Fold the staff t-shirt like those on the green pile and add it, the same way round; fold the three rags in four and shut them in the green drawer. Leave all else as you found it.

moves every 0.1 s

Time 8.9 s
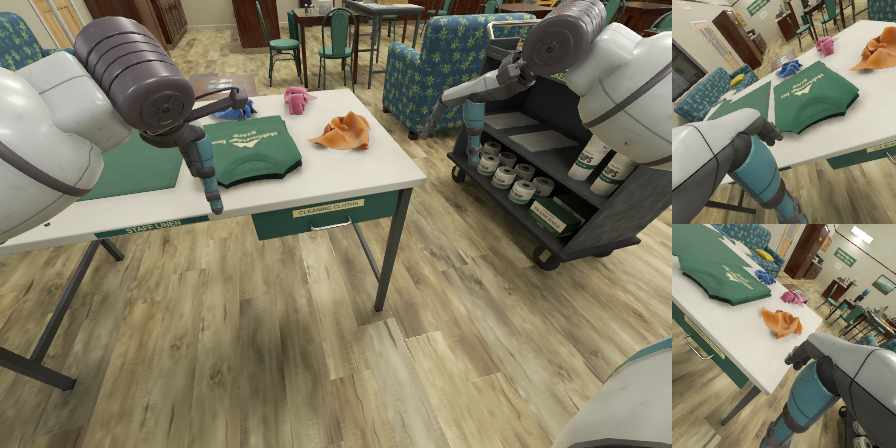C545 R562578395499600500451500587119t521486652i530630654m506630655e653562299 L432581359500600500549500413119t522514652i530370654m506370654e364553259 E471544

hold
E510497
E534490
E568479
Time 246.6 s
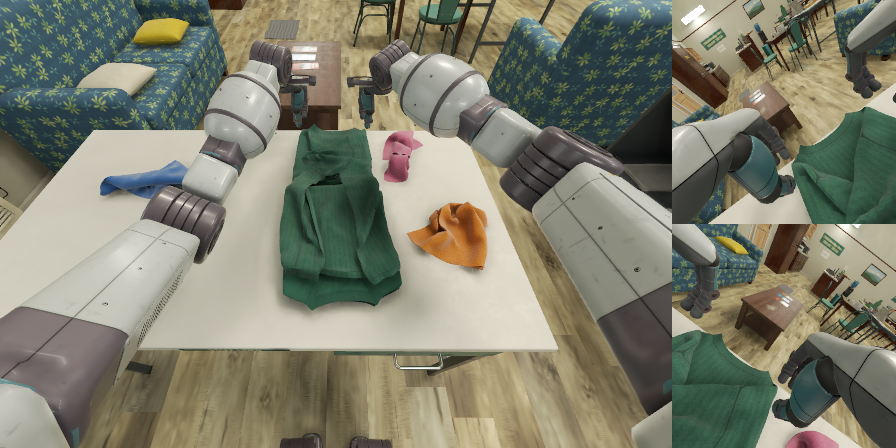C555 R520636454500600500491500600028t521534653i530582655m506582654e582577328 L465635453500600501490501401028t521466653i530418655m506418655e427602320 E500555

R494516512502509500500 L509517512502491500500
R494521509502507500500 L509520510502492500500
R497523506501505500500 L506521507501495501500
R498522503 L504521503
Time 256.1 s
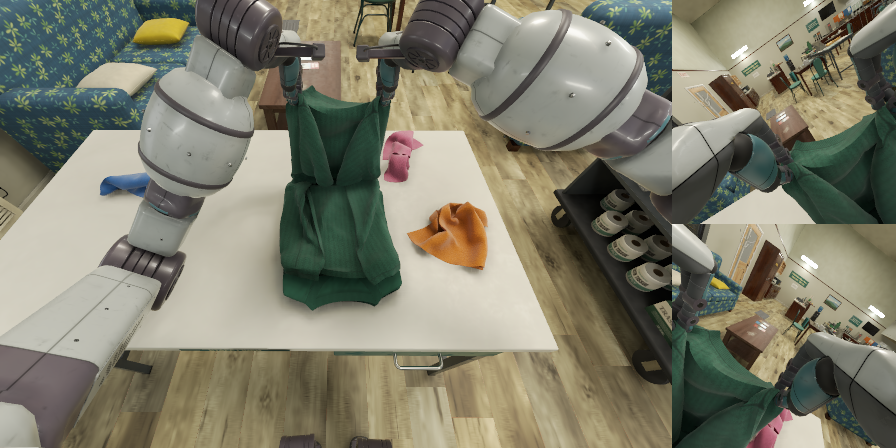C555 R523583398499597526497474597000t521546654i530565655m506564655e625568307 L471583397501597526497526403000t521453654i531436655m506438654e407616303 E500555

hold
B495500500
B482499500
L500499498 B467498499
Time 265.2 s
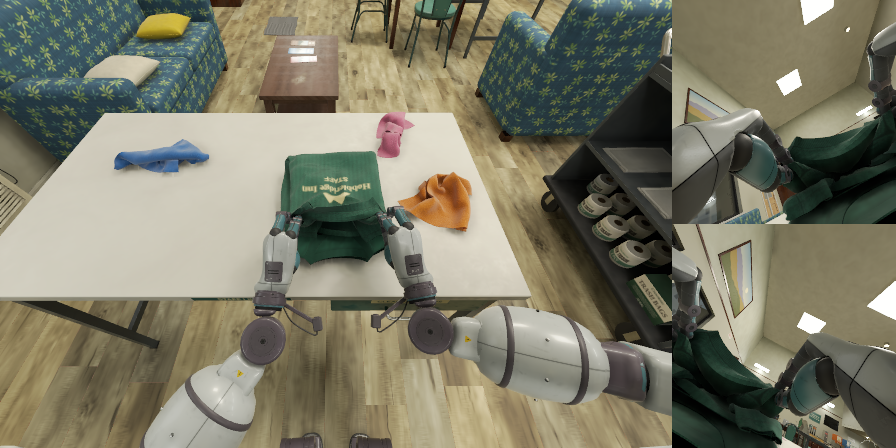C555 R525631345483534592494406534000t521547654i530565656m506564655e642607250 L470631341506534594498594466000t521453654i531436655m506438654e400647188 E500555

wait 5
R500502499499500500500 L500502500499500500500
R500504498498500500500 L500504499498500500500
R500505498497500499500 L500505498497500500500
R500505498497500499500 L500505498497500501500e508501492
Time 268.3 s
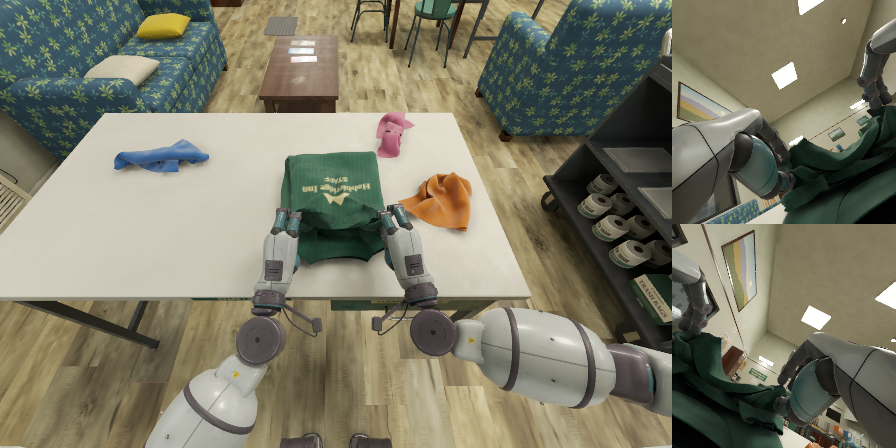C555 R525633344484540590493409540021t521537653i530579654m506578654e643607249 L470633340506541591497591460020t521462654i530421655m506423655e405647184 E500555

Rt501504500i500499500 Li500502500
Rt501510498i500496499m500498499
Rt501514496i499494498m500496498
Rt501511497m500496499
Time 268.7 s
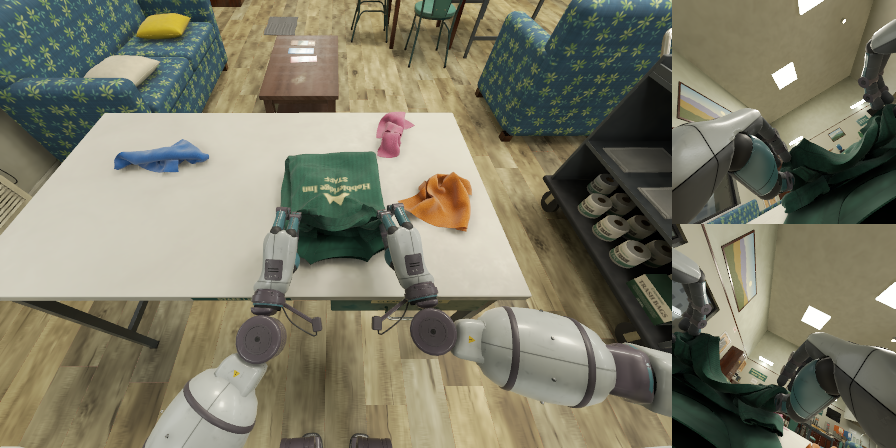C555 R525632344484540590493409540009t522546651i530575653m506576653e643607249 L470632341506541591497591460018t521461653i530423655m506423655e405648184 E500555

Rt501505499i500497499m500498500
Rt500499501i500500501
R500500498i500501501 L500500498
R502500493t499496502i500502501e502497499 L499500493
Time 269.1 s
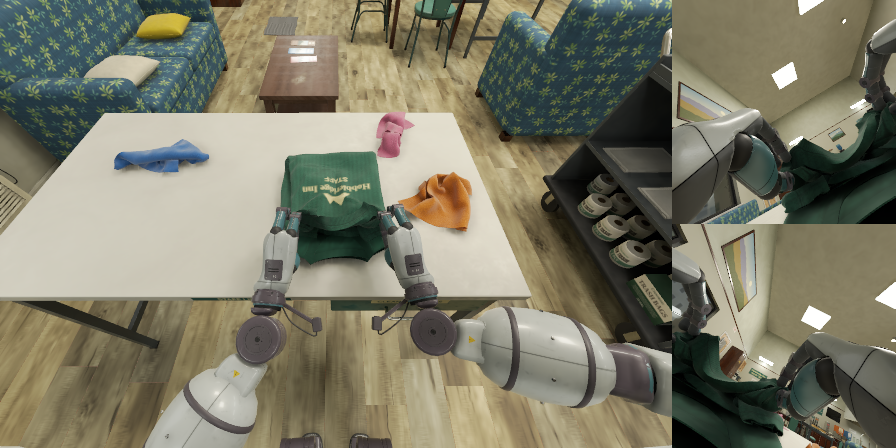C555 R525632344484541590493409540004t522549651i530573653m506574653e643607249 L470632340506541591497591459018t521461653i530423655m506423655e405647184 E500555

R504499487t500496502m500500501e505495496 L497499486
R507498481e508492491 L495498480
R510498479499500500500t500494501i500501501m500501501 L492498479499501500500
R513496487495498499500t499493501i500503501m500503500 L489497487495503501500
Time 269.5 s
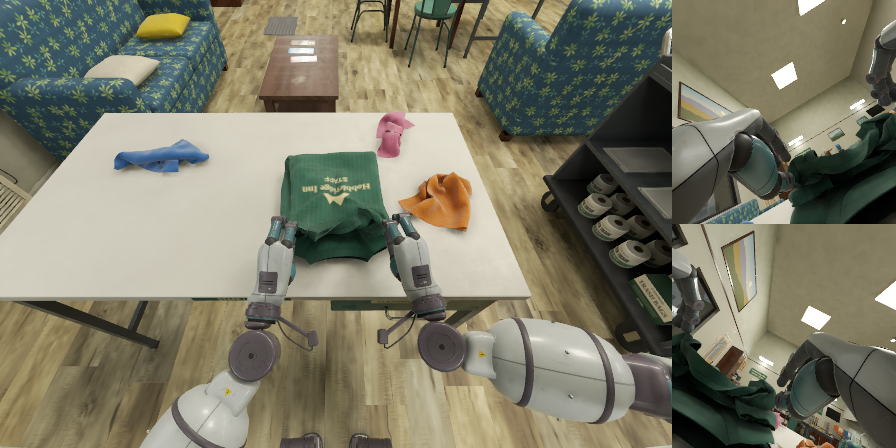C555 R527632337484541590493409540009t522545653i530575654m506574654e646603246 L468632333507541591497591459018t521461653i530423655m506423655e400644178 E500555

R514496496492496497500m500503500 L487496495492504501500
R509496501494497498500t500497500 L492496500494503501500
hold
hold
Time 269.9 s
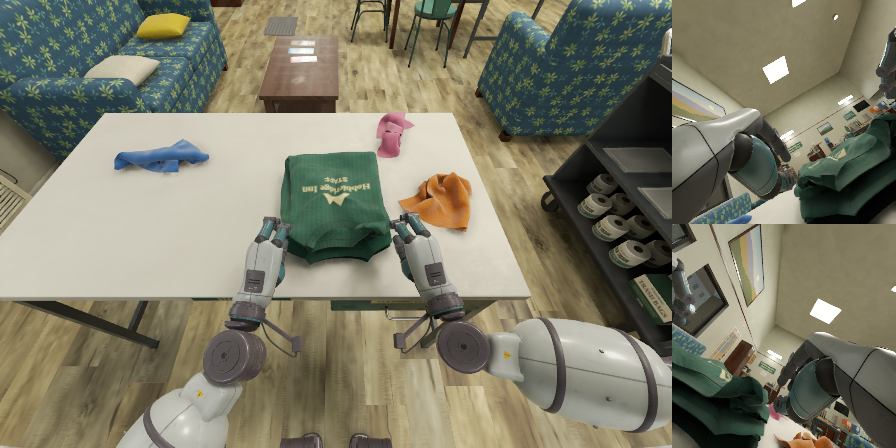C555 R531631335481548586489412547018t521539653i530577655m506577654e651596243 L465631332510548587494587452018t521461653i530423655m506423655e395641177 E500555

hold
hold
hold
hold
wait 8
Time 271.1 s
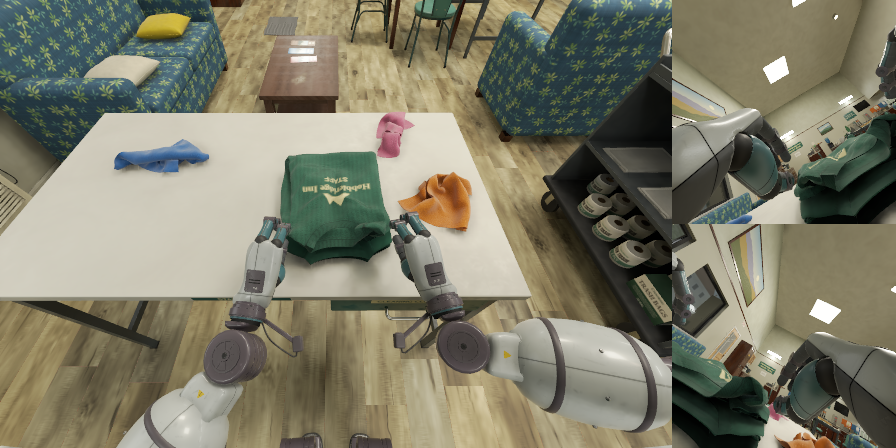C555 R531631335482548586489412547018t521539653i530578655m506577654e651596244 L465631332509548587494588452018t521461653i530423655m506423655e395641177 E500555

R500496501496498499500t500501500i500499500m500499500 L494500503498501500500
R500491503492497497500t500504500i500495500m500496500 L488499506495502501500
R498487505489496496500t500505500m500495500 L481497510493503501500
R495486506486494496500i500495500m500495500 L477497513491504502500
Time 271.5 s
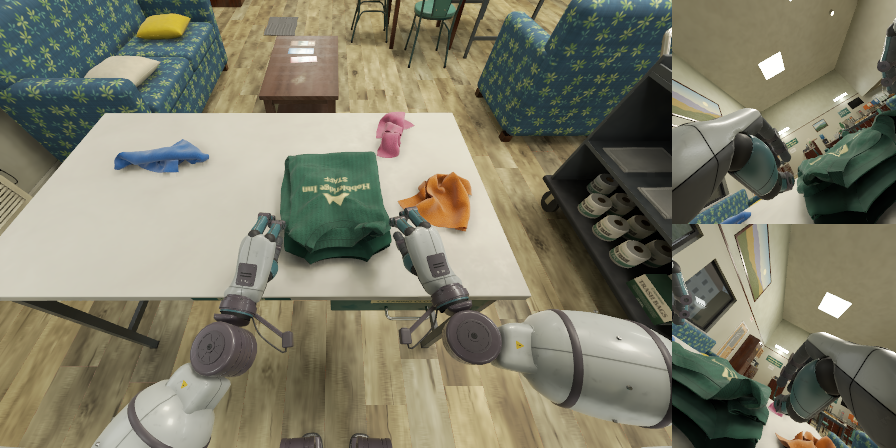C555 R531628336480557580484418555011t521542653i530574655m506574654e653591245 L460631334511554584492584447018t521461653i530423655m506423655e384638183 E500555

R494485506485493495500t500504500i500494500m500495500 L476497515490505502500
R493486506485493495500t500504500i500495500m500495500 L477496516490505502500
R492489507484494495500t500504500i500494500m500495500 L478496516490504502500e444461543
R490491508484494495500t500504500i500495500m500495500 L478495517490504502500t500501500i500498500m500499500e449457542
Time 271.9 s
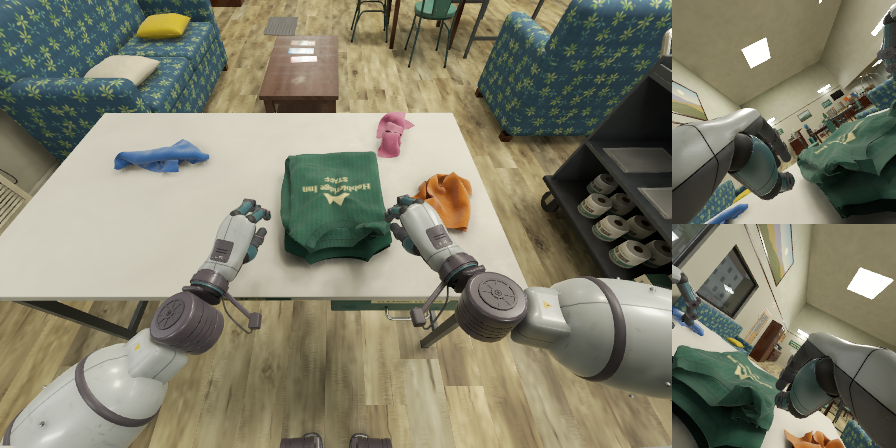C555 R528623338478575563473434570001t522547653i530568655m506568654e656581250 L451630340515565574486576436018t521461653i530423655m506423655e359623200 E500555

R489493508484493495500t500504500m500496500 L478495518490504501500t500504500i500496500m500496500e454455540
R488495508485494495500t500504500 L478495519490504502500
R484498509485494494500t500503499i500496498m500499499e491489534 L479495520488504503500
R479499510485494493500t501509497i500492497m500497499e485491542 L480494522487503504500
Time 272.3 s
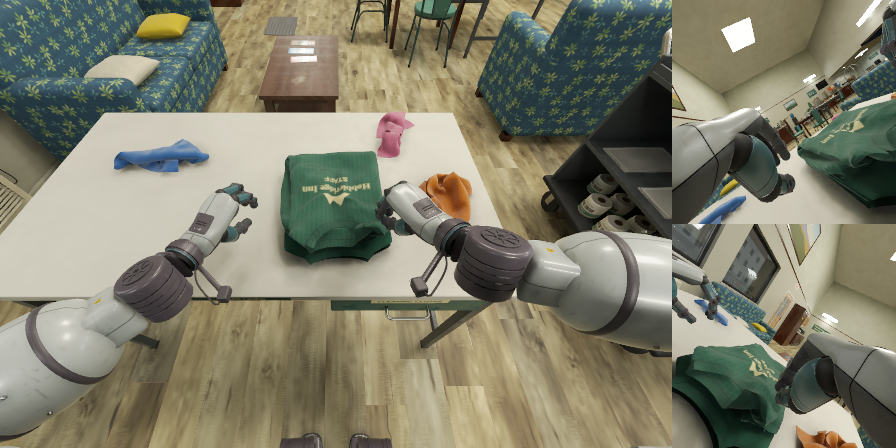C555 R523621341480587545463450578000t522549653i530566655m506564654e654576262 L443628347517575564480566428025t521465653i530420655m506419655e341603218 E500555

R473501512485494492500t501509497i500493497m500497499e478495548 L480494525486503504500e474453541
R469503512485493492500t500503499i500497499m500499500e473498552 L480494526486503504500e484465534
R468503511486493492500e470497551 L481492526486503504500e491476529
R471504510486494492500e469495548 L482493525486503504500e497485526
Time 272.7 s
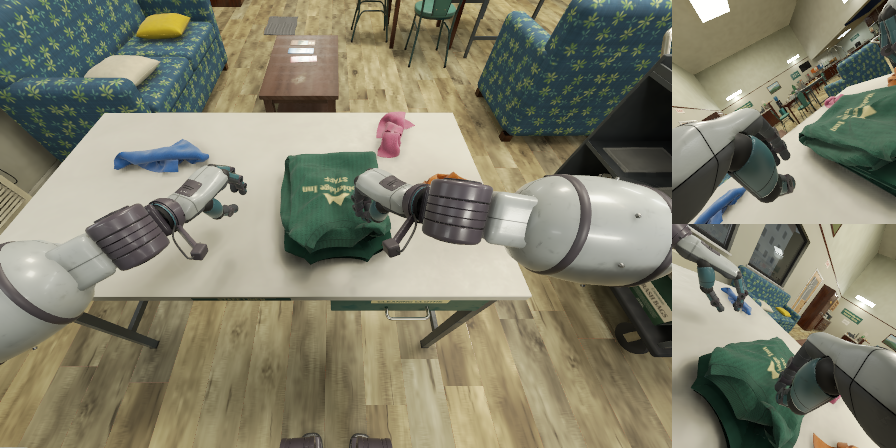C555 R510623345488597522449475582000t521550653i530565655m506563654e643575283 L433626358513588545473547416026t521465653i530419655m506419655e334588233 E500555

R477507507487495493500e473494539 L483493523486503504500e500489526
R484511504488496493500 L484494521486503504500e501489528
R491517502491498495500 L486494518487502504500
R495521501494499496500t500502499i500498499 L489495515488501503500
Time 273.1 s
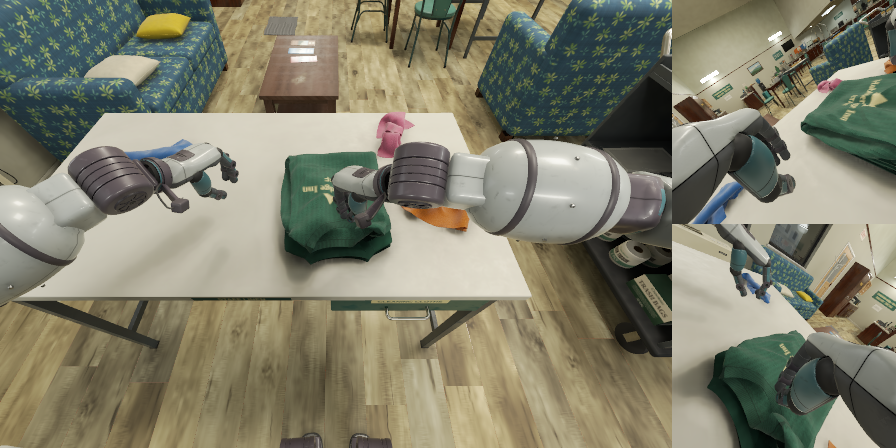C555 R502628346497600504443495582000t521550653i530565655m506563654e633574296 L426624366509596526467527410026t521465653i530419655m506419655e334583244 E500555

R498520500496500498500 L493497510491500503500
R499514500498500499500 L496497506494500502500
R500508500 L498499502
hold
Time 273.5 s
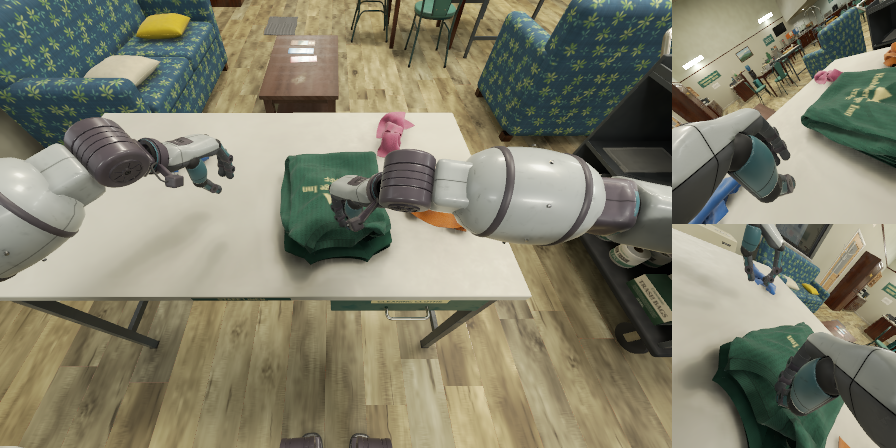C555 R502634346500600500442500582000t521550653i530565654m506563654e631576297 L423623369506598516466517408026t521465653i530419655m506419655e335583250 E500555

Rt501503499i499497499
hold
hold
R503500498
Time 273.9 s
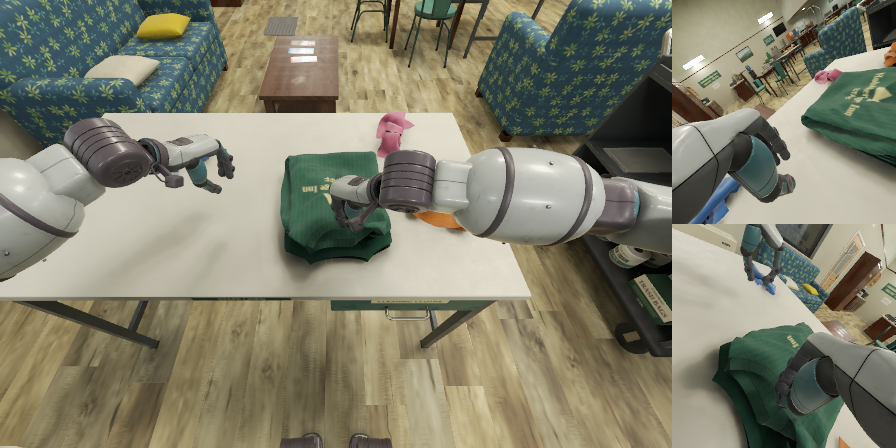C555 R502634346500600500442499582000t521550652i530565655m506563654e631576297 L423623369506598516466518408026t521465653i530419655m506419655e335583250 E500555

R506500496
R509500493
R511500491t501505499i500493499m500499500 L500499500
R512500490t501511497i500489497m500497499
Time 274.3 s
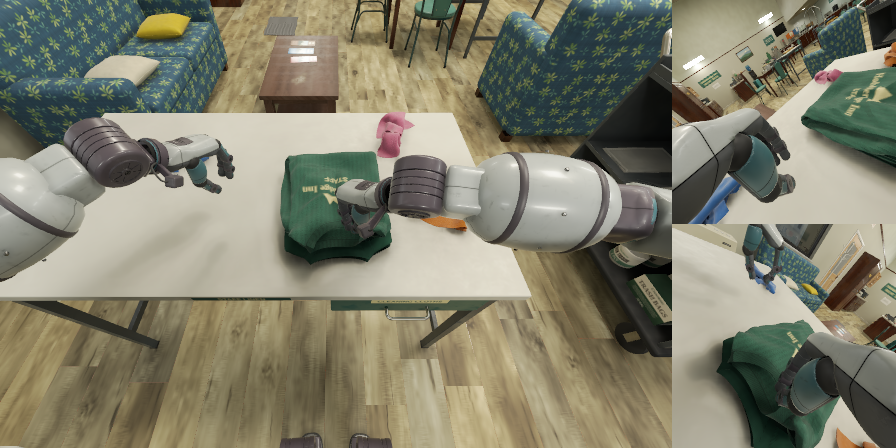C555 R506634343500600501442499582000t521550653i530564655m506563654e634576294 L423623369506598516466518408026t521465653i530419655m506419655e335583250 E500555

R512500489t502516495i499486495m500496498e511494490
R511501489
R511501489t503517494m501497498
R510501488i500490496
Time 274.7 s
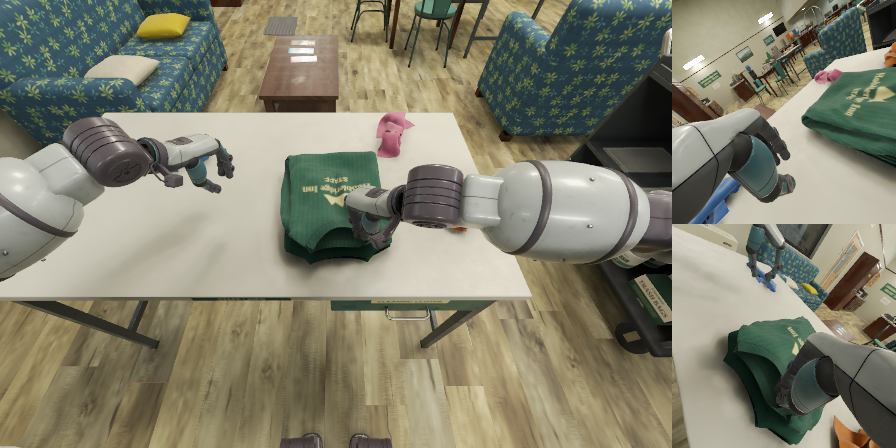C555 R511634338500600501442499582000t519549653i529560654m506560653e639574289 L423623369506598516466518408026t521465653i530419655m506419655e335583250 E500555

R510501487
R509502487
R509502487
R508501487
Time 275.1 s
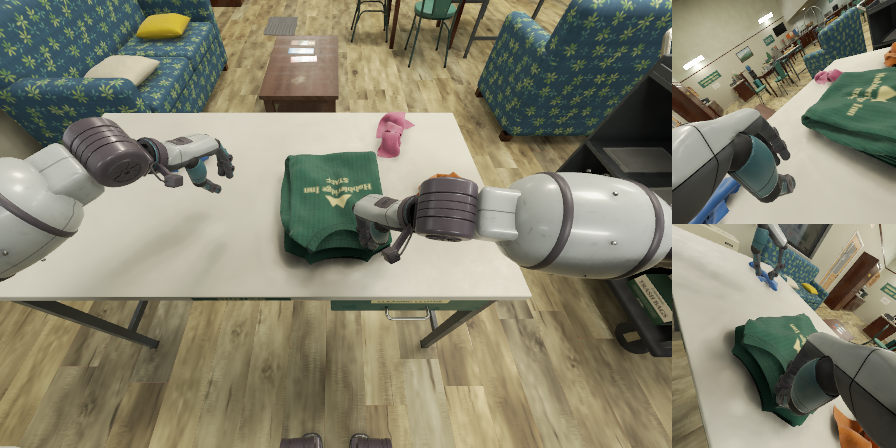C555 R515635333500600501442499582000t520549653i530560654m507560653e643573284 L423623369506598516466518408026t521465653i530419655m506419655e335583250 E500555

R507501487
R506500486
R505499485
R504498487
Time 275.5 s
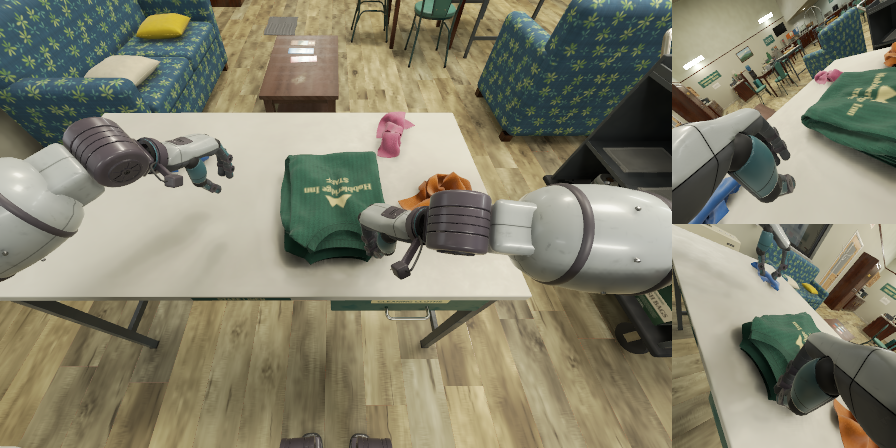C555 R517635327500600501442499582000t520549653i530560654m507560653e646573279 L423623369506598516466518408026t521465653i530419655m506419655e335583250 E500555

R503497489e504495496
R502497492
R501498494t502511497i499497498m500501500
Rt502509498i499499499
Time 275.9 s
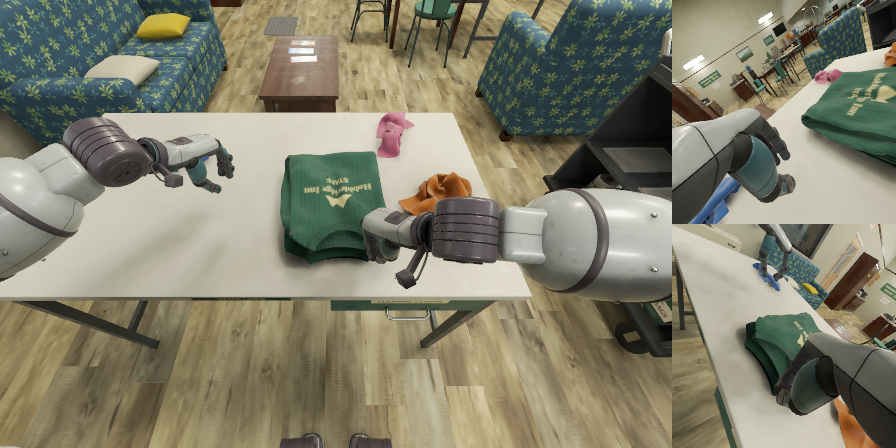C555 R518634323500600501442499582000t520549653i530560654m506561653e648572278 L423623369506598516466518408026t521465653i530419655m506419655e335583250 E500555

Rt501504499i500502500m499502501
Rt501502499i501504500m499502501
R500500500t501501499i501504500
Rt501502499i501503500
Rt501503499i501503500
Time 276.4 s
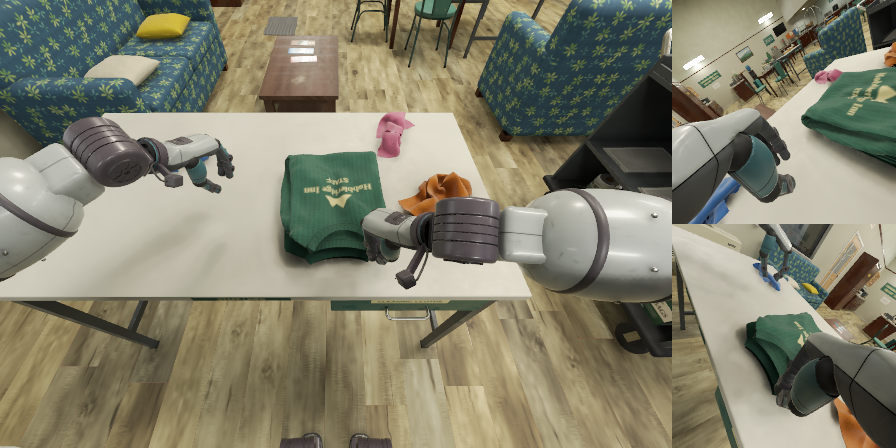C555 R518634323500600501442499582000t520548653i530561654m506563654e648572278 L423623369506598516466518408026t521465653i530419655m506419655e335583250 E500555

R502497500t501503499i500504500m500501500
R507490501t501497500i501508501m500507501
R514483503499500500500t501489500i500518501m500513501
R520477505t501485500i501520501m500512500
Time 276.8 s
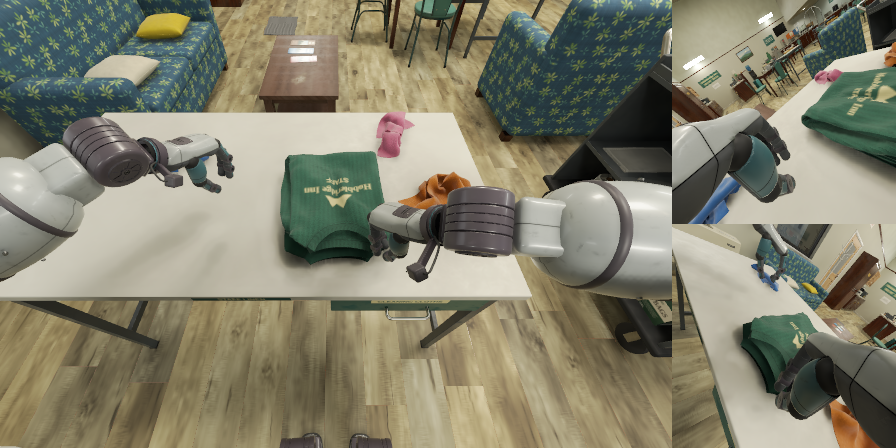C555 R522629324500600500442500582008t520542653i531570656m505572655e650568275 L423623369506598517466518408026t521465653i530419655m506419655e335583250 E500555

R525478510t500488500i500516500m500512500
R528486519500499499500t500494500i500508499
R528494526500497499500
R525498531499497500500t501500500e507485490
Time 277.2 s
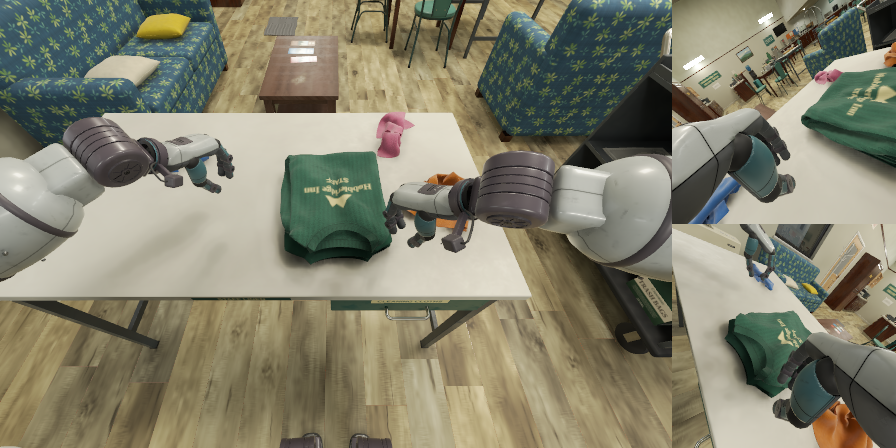C555 R534624333501600500440501580027t521533653i531582655m505581655e656560268 L423623369506598517466518408026t521465653i530419655m506419655e335583250 E500555

R522499535500497500500
R519499536500497500500t501501500i499499500
R517500536500497500500
R515500537500497500500
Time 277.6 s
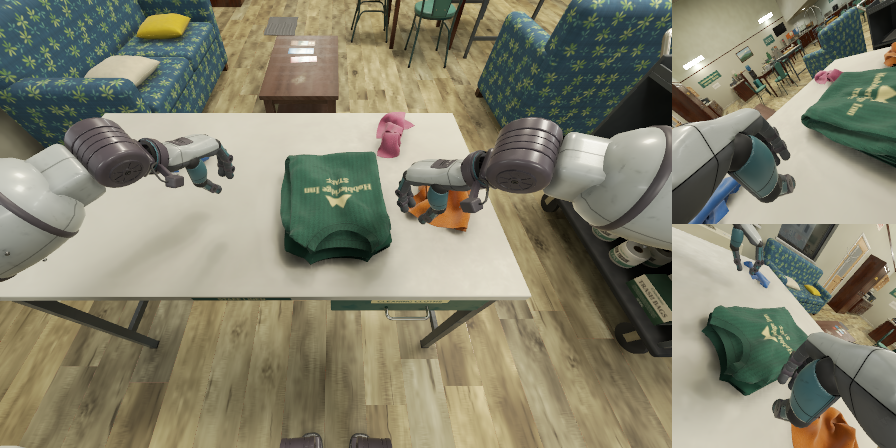C555 R542623348500600499436501577026t521534653i530581655m505581655e657557268 L423623369506598516466518408026t521465653i530419655m506419655e335583250 E500555

R513503537500496500500
R512508537500496500500e494500513
R510512535501496500500e493501514
R508514531501496500500
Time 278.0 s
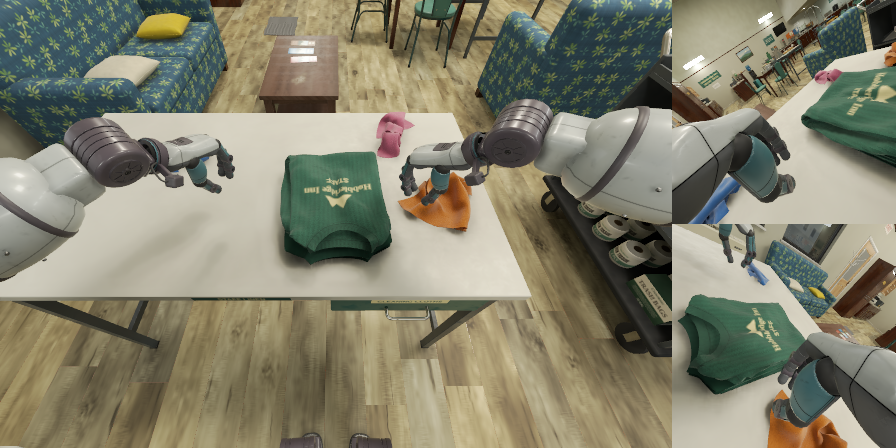C555 R546627364500600499432501573026t521534653i530581655m505581655e654557273 L423623369506598516466518408026t521465653i530419655m506419655e335583250 E500555

R506513525501497500500
R504510519501498500500
R501507512
hold
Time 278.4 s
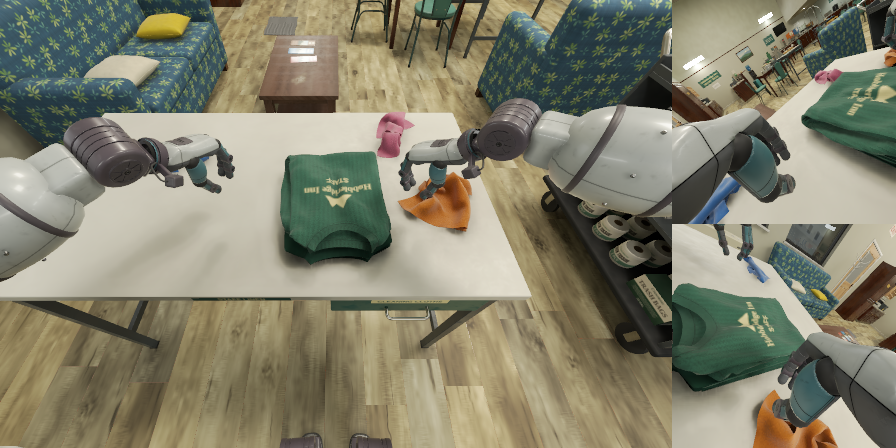C555 R548631371500600500430500571026t521534653i530581655m505581655e651560277 L423623369506598516466518408026t521465653i530419655m506419655e335583250 E500555

R500500500500500500500
hold
R500500500
R500502502500498500500t500502500i500498500m500498500
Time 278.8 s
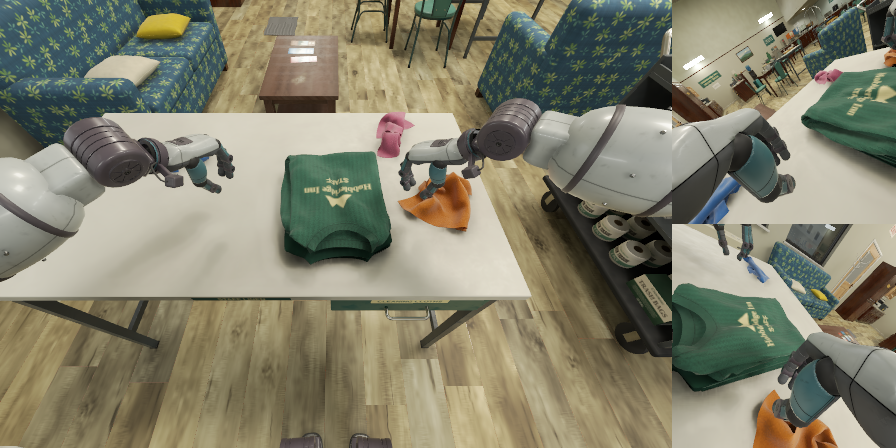C555 R548631371500600500429500571026t521534653i530581655m505581655e651560277 L423623369506598517466518408026t521465653i530419655m506419655e335583250 E500555

R501504505500496500500i500497499
R501507508501492500500t500500501i500499500m500499500
R501512510501489501500t499500500i500499500
R501516511500487501500t500501500i500501500
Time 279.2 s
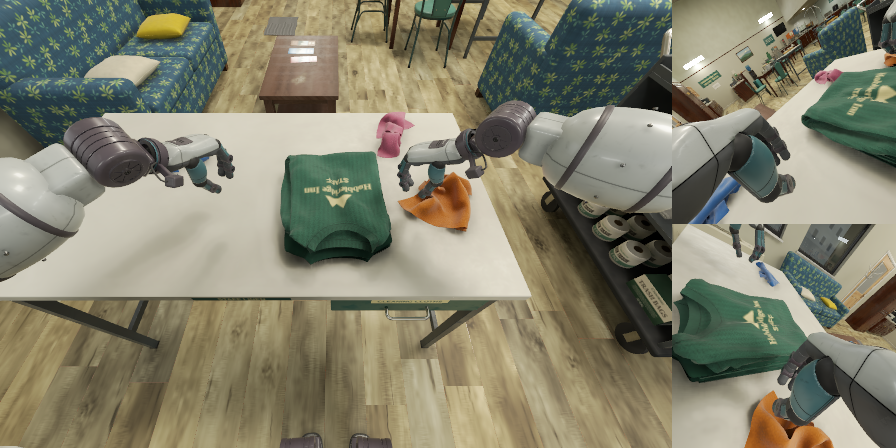C555 R548635374499600500421499561024t521535653i530579655m505580655e650561279 L423623369506598516466518408026t521465653i530419655m506419655e335583250 E500555

R502518510500486501500m500499500
R501519507501487501500
R501522504501490500500e494508506
R501523501501493500500e495507505
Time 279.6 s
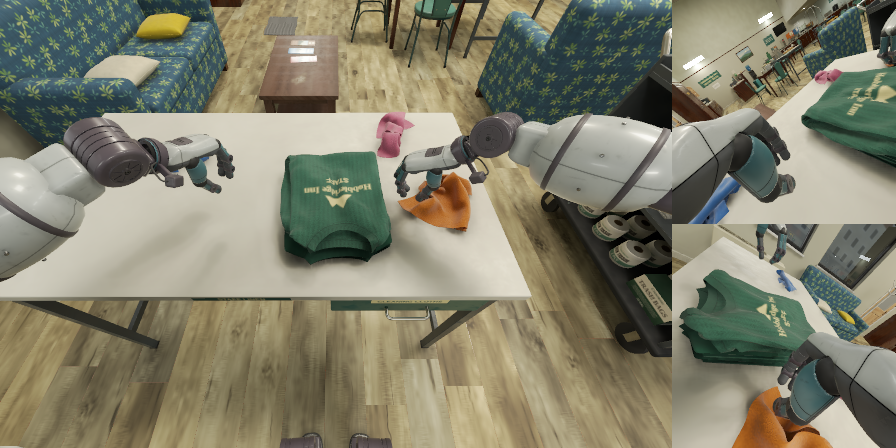C555 R548644377498600501411498546022t521536653i530579654m505579655e646565283 L423623369506598516466518408026t521465653i530419655m506419655e335583250 E500555

R500521500
R501519500
R501514500
R500509500
